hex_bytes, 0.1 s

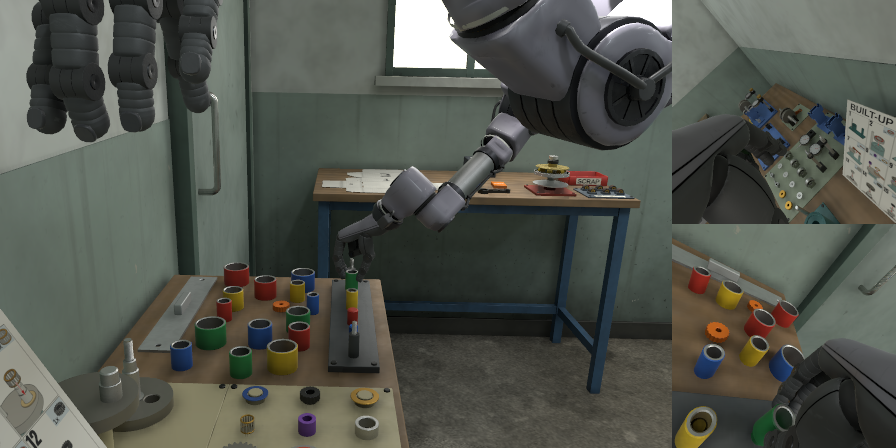R 43 424 1111, -4 100 1, -86 -4 51, 18, tips 15 31 124, 22 65 125, 5 63 125, -12 43 55, -28 40 51. L -97 19 296, 0 100 0, 22 0 98, 96, tips 15 12 123, 26 -105 124, 5 -106 125, -16 -106 122, -40 -102 103. Base. Camera 484, 1 27 96, 100 -2 0

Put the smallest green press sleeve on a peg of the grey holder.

7FF7FC832800800800F827E775386080D860827800859832800800800800800800800800800800800800000800800800800800800800800800800800800800800800800800800
